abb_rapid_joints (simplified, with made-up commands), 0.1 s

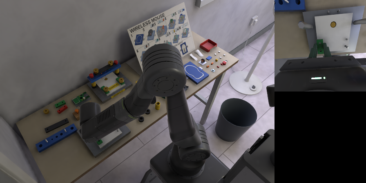R joints -54 26 107 -9 43 60, 362 270 59, 13 0 -99, 1 -100 0, 21. Torso joints 365. Base. Camera -125 396 945, 51 -38 -77, -62 -79 -2
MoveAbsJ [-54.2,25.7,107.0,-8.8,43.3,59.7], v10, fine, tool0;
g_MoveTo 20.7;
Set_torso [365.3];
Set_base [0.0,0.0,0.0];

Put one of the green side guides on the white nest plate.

MoveAbsJ [-54.2,26.2,107.4,-8.9,42.5,59.9], v40, fine, tool0;
g_MoveTo 0.0;
Set_base [0.1,-0.1,0.0];
